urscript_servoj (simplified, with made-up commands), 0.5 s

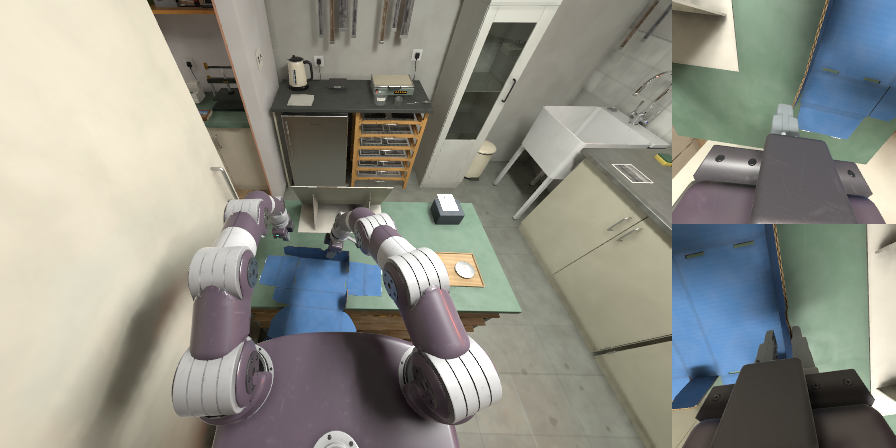R joints -18 70 30 40 24 35 -86, 543 23 931, 3 25 -97, 100 -9 0, 24. L joints 3 64 27 47 1 36 -99, 590 212 971, 9 -1 -100, -99 10 -9, 0. Torso joints 922. Base. Head 0 52. Camera 22 0 1791, 62 0 -79, 0 -100 0
right: servoj([-0.3170, 1.2250, 0.5255, 0.7037, 0.4111, 0.6162, -1.4941])
right: rq_move(191)
left: servoj([0.0492, 1.1242, 0.4723, 0.8207, 0.0234, 0.6309, -1.7342])
left: rq_move(255)
set_torso([0.922])
set_base([0.000, 0.000, 0.0000])
set_head([-0.0010, 0.9017])

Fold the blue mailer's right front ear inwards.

right: servoj([-0.3210, 1.2044, 0.5516, 0.7212, 0.4316, 0.5925, -1.5045])
right: rq_move(254)
left: servoj([0.0492, 1.1266, 0.4706, 0.8190, 0.0233, 0.6331, -1.7342])
set_base([0.000, 0.000, -0.0001])
